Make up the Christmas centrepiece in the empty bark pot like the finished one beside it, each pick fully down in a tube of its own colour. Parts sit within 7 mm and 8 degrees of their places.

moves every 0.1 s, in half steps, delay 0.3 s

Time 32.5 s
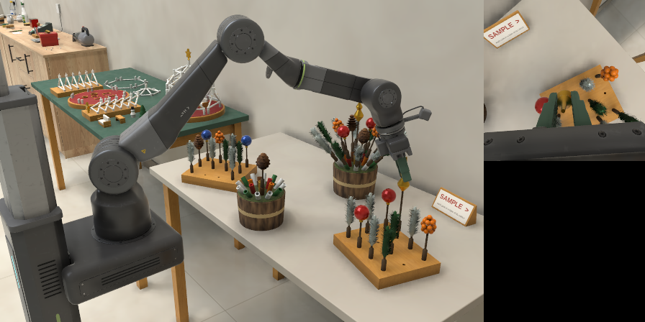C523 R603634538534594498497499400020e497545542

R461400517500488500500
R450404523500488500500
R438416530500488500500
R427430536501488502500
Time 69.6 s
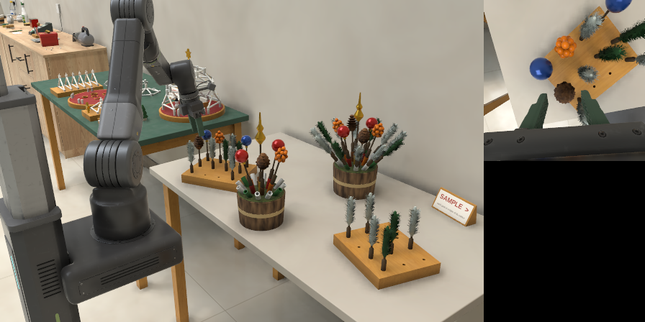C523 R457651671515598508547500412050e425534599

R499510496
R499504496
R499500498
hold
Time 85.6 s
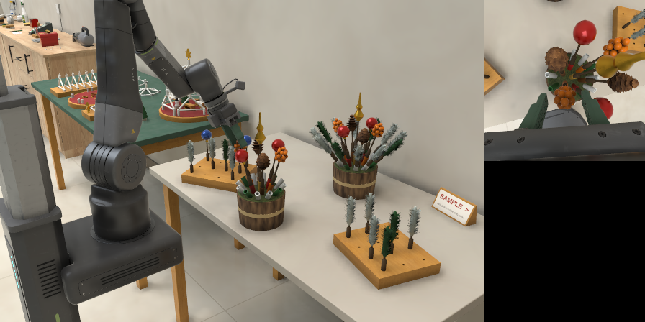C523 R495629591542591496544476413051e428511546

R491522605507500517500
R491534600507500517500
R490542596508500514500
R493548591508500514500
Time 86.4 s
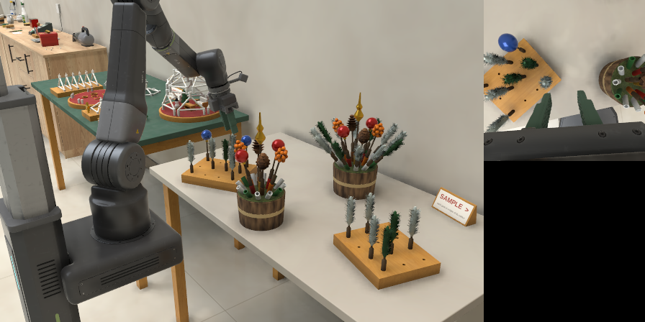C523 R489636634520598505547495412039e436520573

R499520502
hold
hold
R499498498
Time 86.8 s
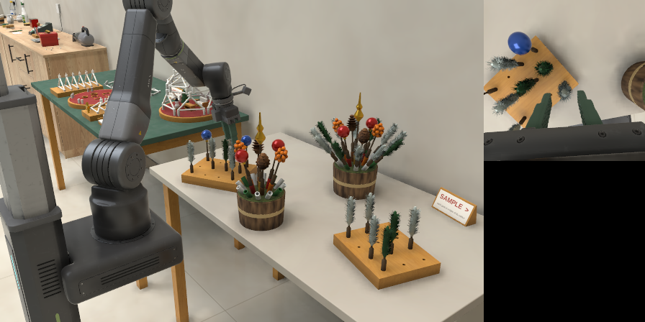C523 R488646640515599508547499412039e439524581

hold
hold
R499498496
hold
R499498496
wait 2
R499532498
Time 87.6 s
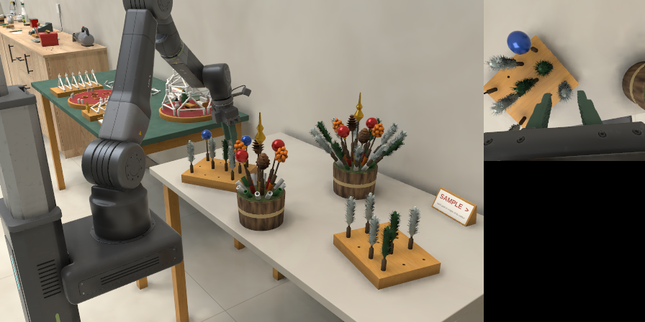C523 R488646640515598508547500412039e439525581

R501562498
R501566498
R499552498502498499485
R499532498
R499514498
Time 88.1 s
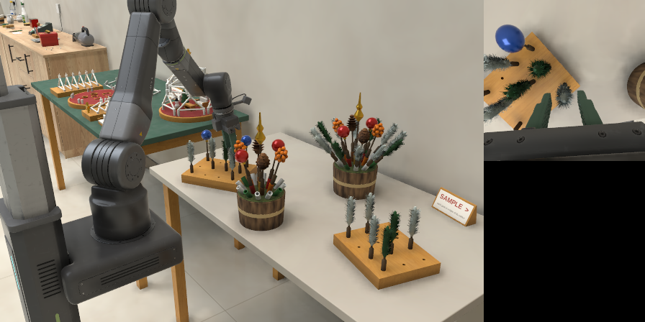C523 R488655640515599508547500412039e441528585

hold
hold
hold
hold
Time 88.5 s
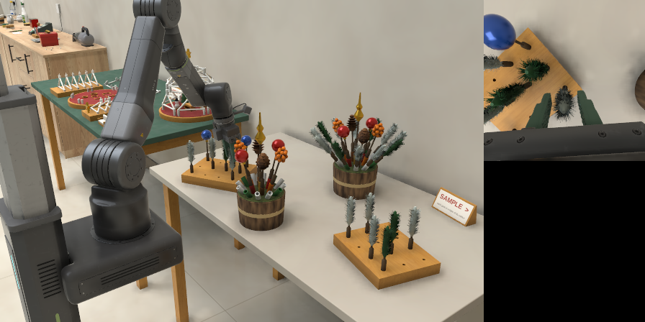C523 R488661640516598509547500412039e443531590

hold
hold
hold
R499470496
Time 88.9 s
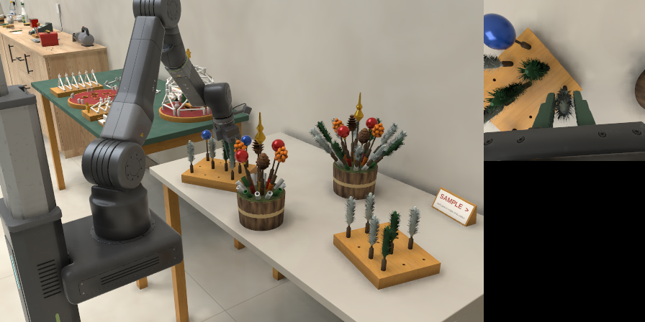C523 R488661640516598509547500412026e443531590

R501440498498500501500
R512418497488500503500
R527412494476500505500
R542418488468500505500
R551432481464502506500
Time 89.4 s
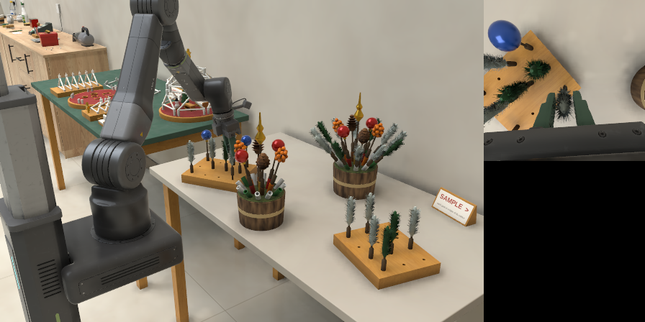C523 R488655640515598508547500412026e442528586

R557448475464502506500
R558460471464500506500
R558468464462500507500
R561478458462500507500
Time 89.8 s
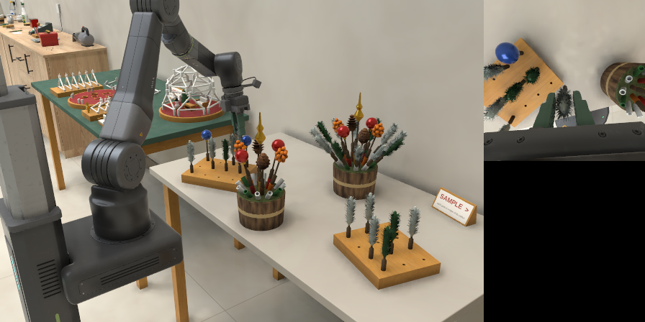C523 R498636637511598483547480414026e446529586

R557492446466500506500
R551506439470500504500
R533518449476500505500
R513526465486500502500
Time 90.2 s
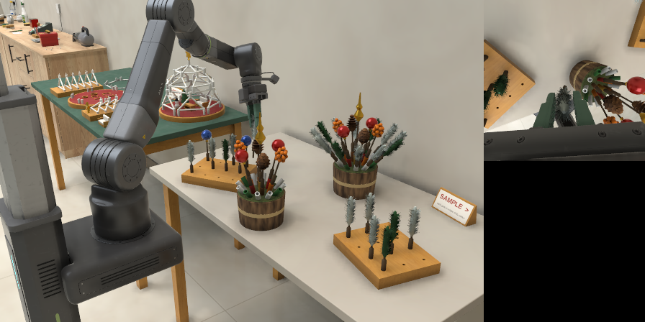C523 R510630631506591459549462422026e453536591

R503516480494500500500
R500504492
hold
hold
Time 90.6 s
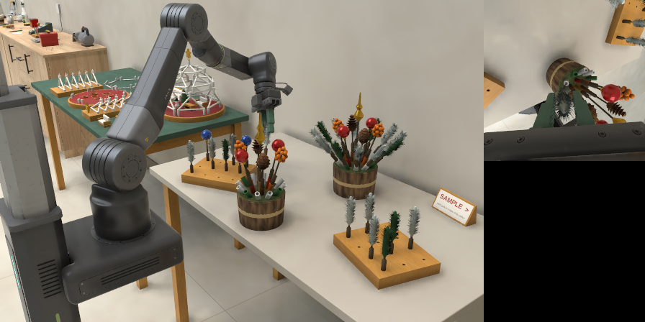C523 R518634620503583444550450429026e460541594

R497510488
R494524479
R493526475
R493524477
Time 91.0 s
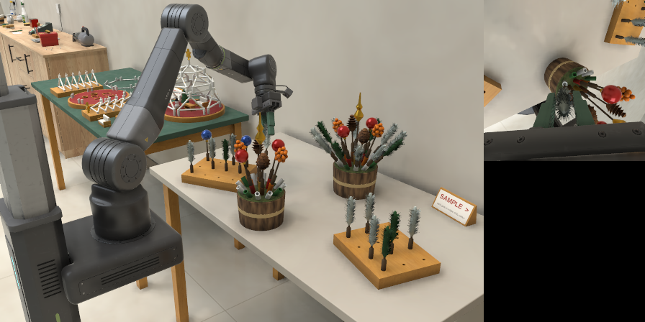C523 R518635619503582443550450430026e460542595

R496524478
R496524478
R496514485
hold
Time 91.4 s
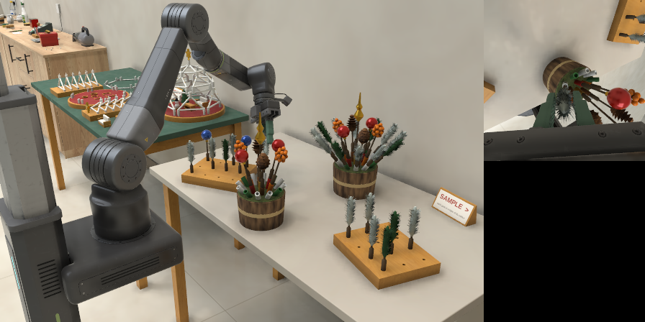C523 R517641614503582443550450430026e460541594

hold
R499502496
R499502496500500500522
hold
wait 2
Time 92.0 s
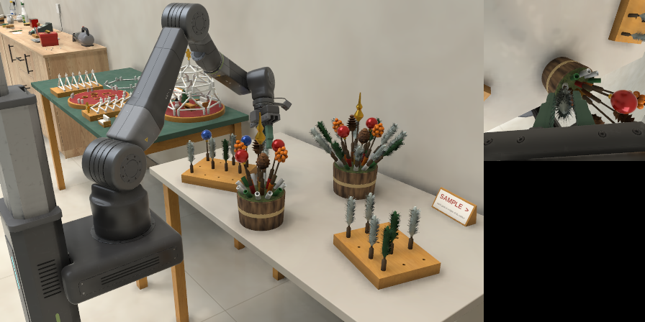C523 R516643612504582443550450430026e461541593

hold
hold
hold
R503476516
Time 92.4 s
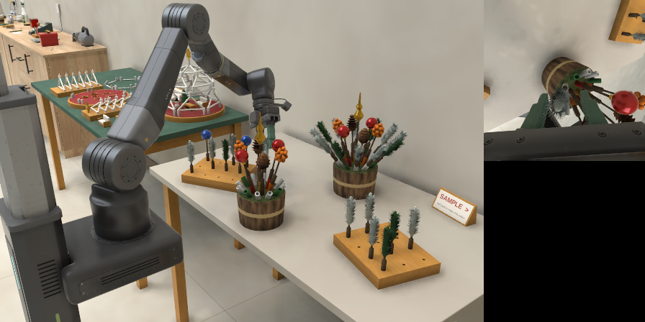C523 R516644612503582443550450430048e461541593

R505452538502500499500
R496440559513504496500
R484438573525510493491
R470446575530512489500
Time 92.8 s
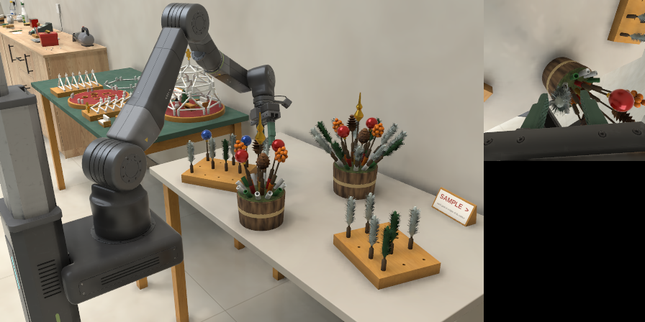C523 R517640615504582444550450430048e461541594

R456462573532512489500
R448480571535512490500
R445494568535512490500
R445512562535514490500
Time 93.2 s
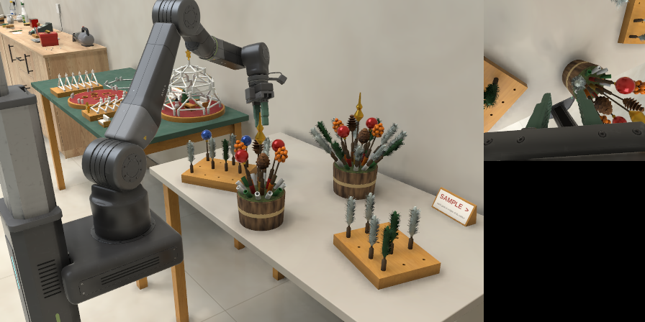C523 R512628631506591460542461418039e455537592

R448532557535514490500
R459556545532512489500
R470572534530510489500
R484568517523508493500
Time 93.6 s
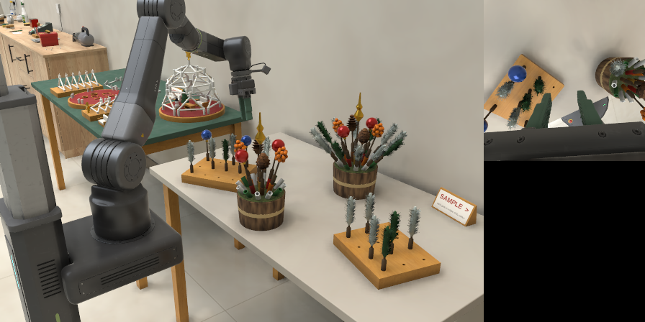C523 R500629646510598484531481407039e446531589

R495550504515504496500
R499526498508502498500
hold
hold
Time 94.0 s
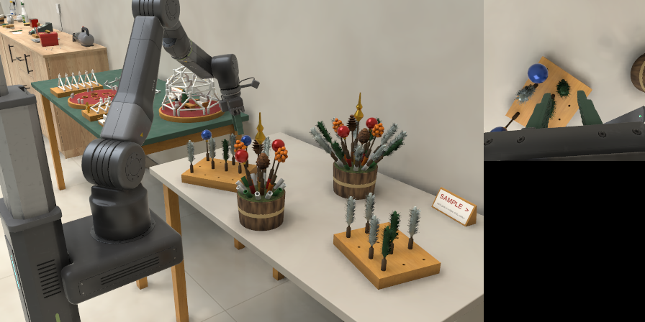C523 R495644653516599502523498403039e443531590

hold
R501534498
R501566498
R502568499
R499550498502500499486
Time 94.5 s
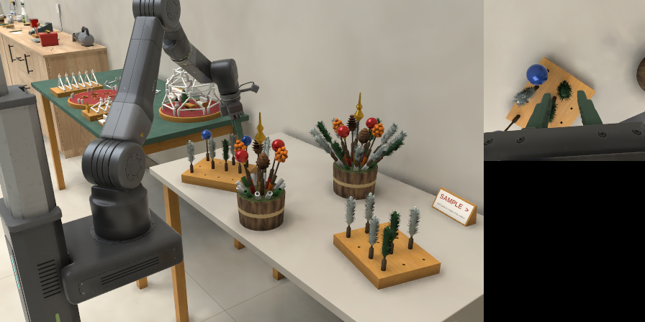C523 R495646653517598504523500403039e443532591

R499532496
R499514496
R499504498
hold
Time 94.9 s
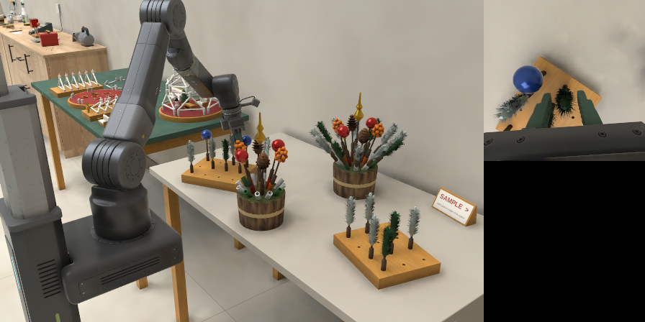C523 R495661653517598504522500403039e446538598

hold
hold
hold
hold
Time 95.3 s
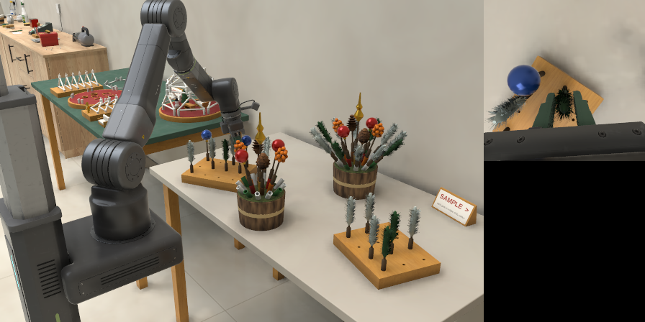C523 R495661653517598504522500403026e446538598

R499472496500500500497
R505442494499498502500
R526424480496496507500
R550426465489494513500
R567430458484492517500
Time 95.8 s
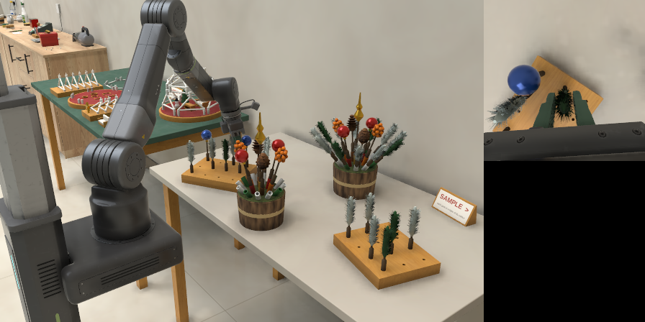C523 R495658653517598504523500403026e445536595

R572436454483492520500
R575442449481490520500
R576446447478488523500
R576450445476488526500
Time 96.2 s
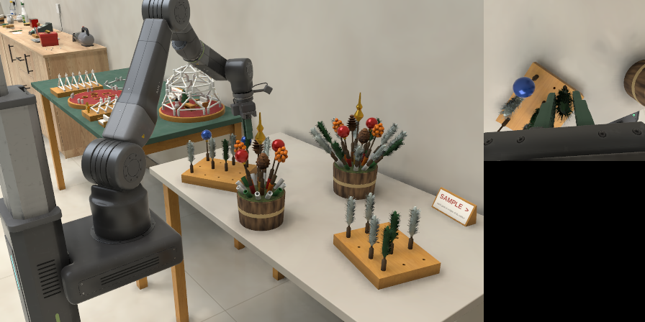C523 R505644647508600497527495404025e450534590

R577456441476488526500
R574464431476488524500
R567476422478488523500
R545504416479490523500
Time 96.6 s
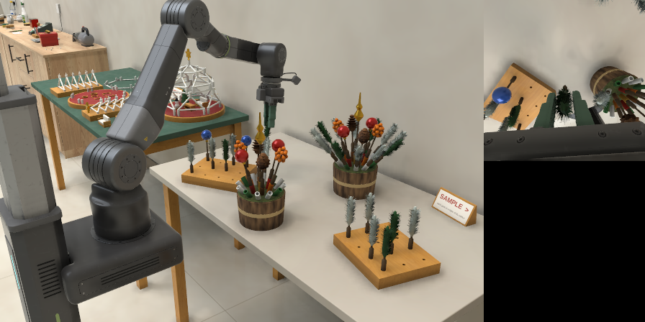C523 R524630635489597479538485409025e467542590

R522528419482492518500
R501538439487494512500
R490536465491496507500
R490522486
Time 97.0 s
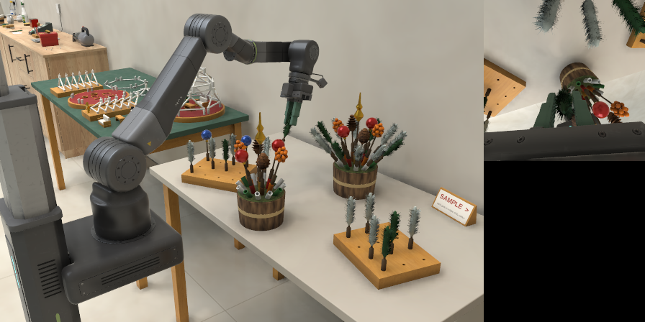C523 R537628618475589463549478416025e478550589

R494506495498498501500
hold
hold
R491512492
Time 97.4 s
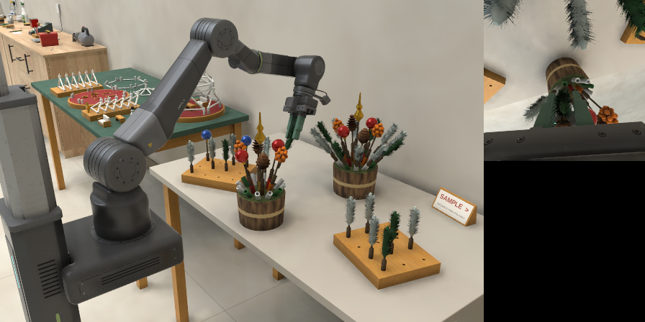C523 R536635611472586457552476418025e480551589

R485524485502502499500
R484526482
R484524482
R484524482
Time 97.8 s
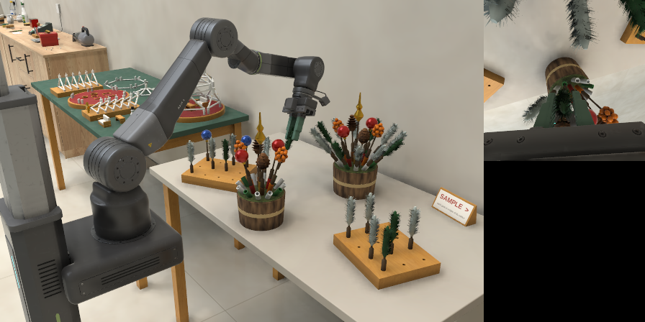C523 R535636610472586457553476418025e479551589

R485522484
R490514488
hold
hold
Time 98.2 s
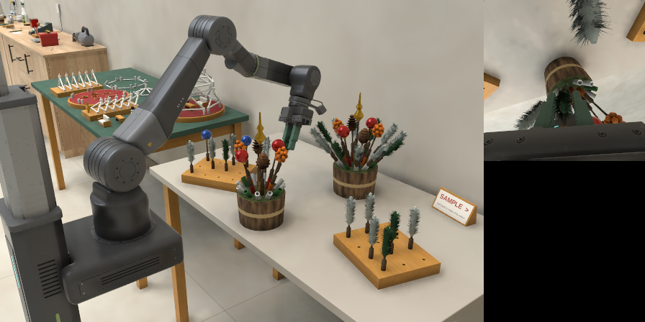C523 R532642607472586458552477418025e479549588

R497502497500500500523
hold
hold
hold
hold
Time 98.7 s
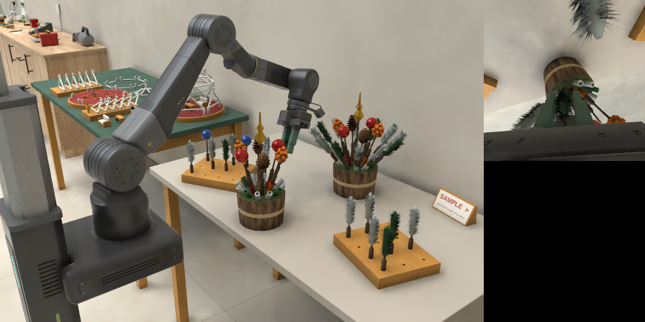C523 R531643606472586458552477418025e478548587

hold
hold
R510478512
R524456524
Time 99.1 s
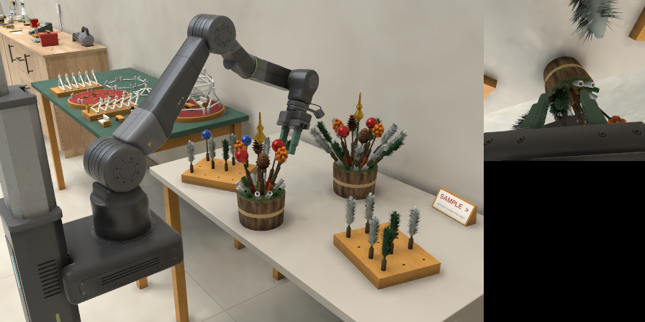C523 R531644605472586458552477418048e478548587

R541442526503500497500
R556436513507500496491
R566444485509500493500
R573460458510500491500
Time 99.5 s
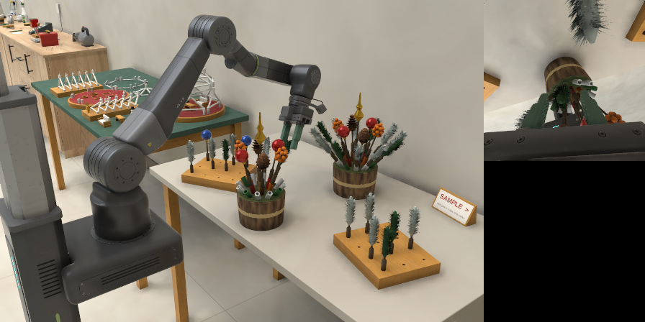C523 R533639608472586458552477418048e479549588

R572476440512500490500
R569486428511500488500
R565494423513500488500
R561498422513500488500
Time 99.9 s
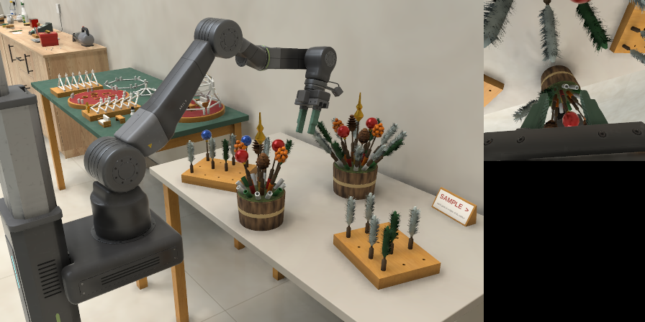C523 R550627604477591464551480416042e485550582

R558502421513500486500
R558504421513498486500
R556506419515498487500
R556508419515500487500
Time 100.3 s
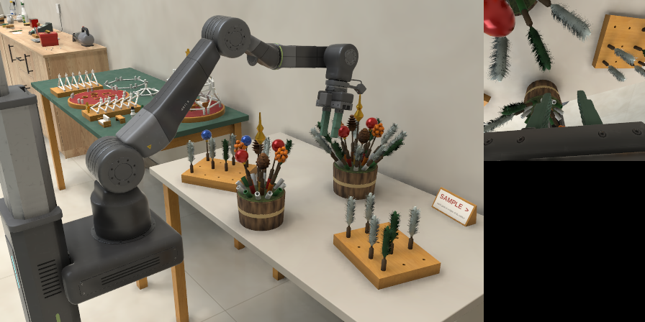C523 R565626587485595474549484414039e490547570

R556510419513500486500
R554514420513500486500
R552514421515500487500
R551514419515500487500
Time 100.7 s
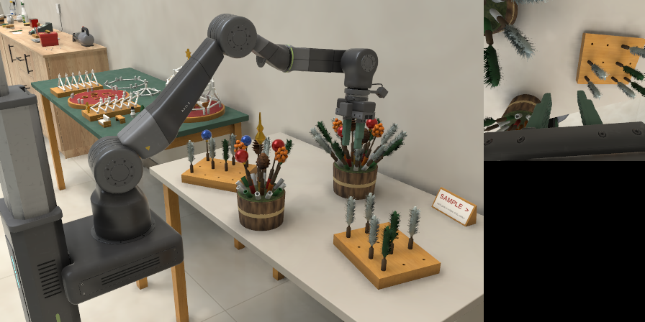C523 R576628572493598483548489413039e493546562

R551516419513500488500
R550520421511500488500
R548524422511500488500
R546526422511500488500
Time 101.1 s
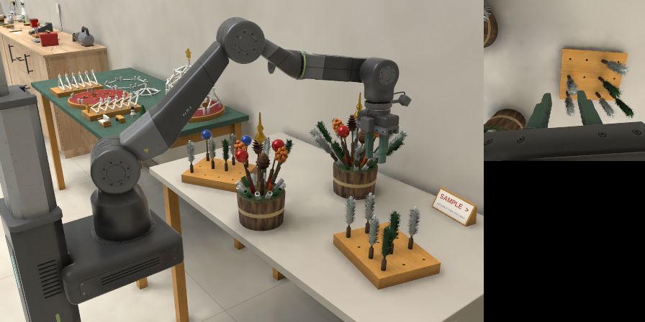C523 R589631554502600494548494412039e498548551

R544532427509500489500
R538536435508500491500
R525536455505500494500
R512530478503500495500
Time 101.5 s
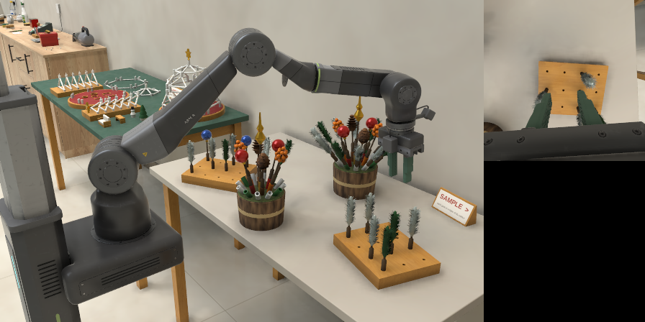C523 R600637536511599504547498412039e505554540

R502516493
hold
R498498501
hold
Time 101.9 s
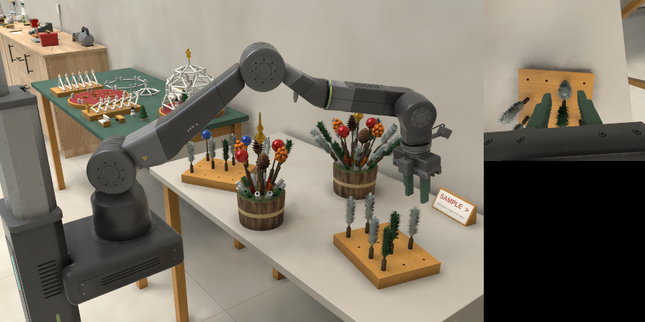C523 R607646525515598508547500412039e510560533

R498504501
R497530503
R495560504
R497566503
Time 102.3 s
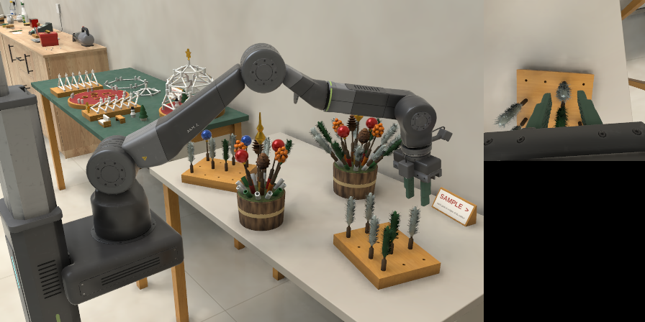C523 R607646525516598508547500412039e510561533

R496552501500502500486
R496530501
R496514501500500500500
hold
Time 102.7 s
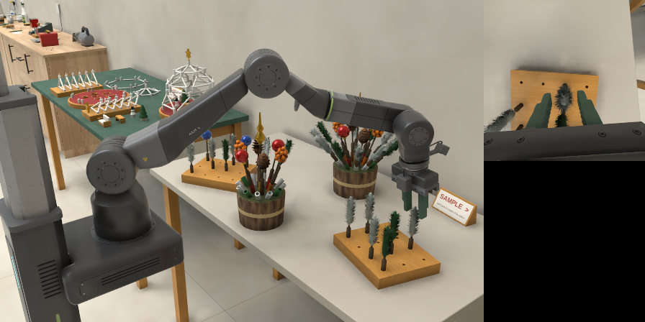C523 R607657526515598508547500412039e512565534

R498498499
hold
R498498501
hold
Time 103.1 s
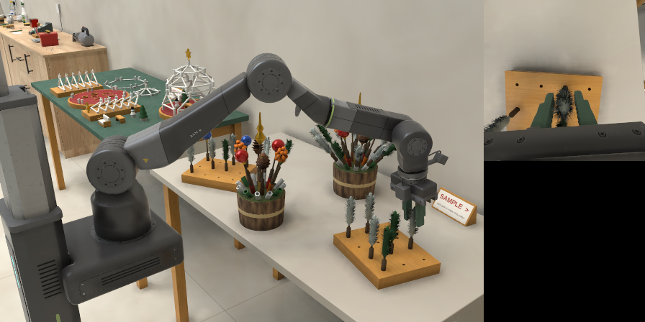C523 R607662526515599508547500412029e513566534

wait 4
R497498503
hold
R496498501
hold
